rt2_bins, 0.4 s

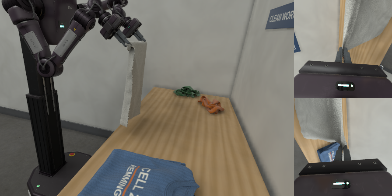R 557 -128 1307, 74 -1 -67, 67 -1 74, 5. L 562 119 1309, 75 -1 -67, -67 1 -75, 4. Base. Camera 887 -932 1372, -24 90 -36, 96 28 7

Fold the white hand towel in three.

0 127 128 128 128 128 128 247 128 128 128 128 128 128 255 192 129 127
